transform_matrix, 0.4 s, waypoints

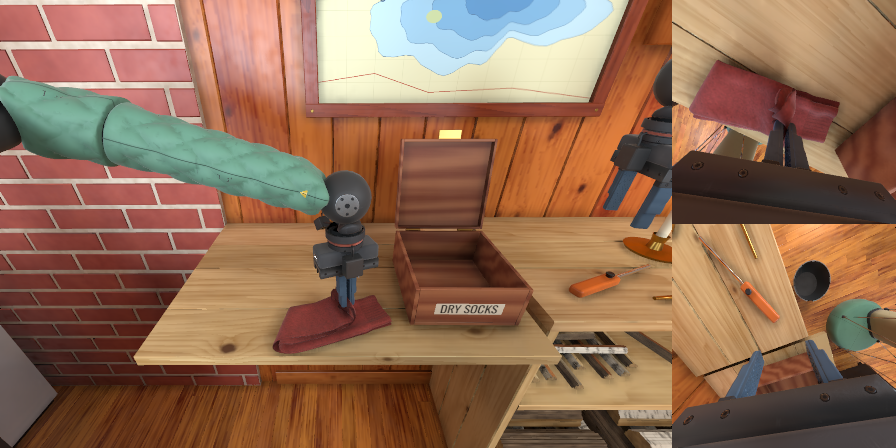R 570 -531 213, 0 0 -100, -98 19 0, 59. L 561 -44 38, -9 -2 -100, 29 -96 0, 5. Head -2 29. Camera 151 -9 435, 87 -3 -49, -4 -100 0
right matrix: -0.191 -0.982 -0.001 0.570 -0.982 0.191 0.001 -0.531 -0.001 0.001 -1.000 0.213; gripper: 0.059
left matrix: 0.954 0.286 -0.090 0.561 0.285 -0.958 -0.023 -0.044 -0.093 -0.004 -0.996 0.038; gripper: 0.005
head: -0.040 0.501

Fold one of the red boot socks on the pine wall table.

right matrix: -0.191 -0.982 -0.001 0.570 -0.982 0.191 0.002 -0.532 -0.002 0.002 -1.000 0.212
left matrix: 0.954 0.285 -0.089 0.561 0.284 -0.959 -0.024 -0.058 -0.092 -0.002 -0.996 0.014; gripper: 0.000
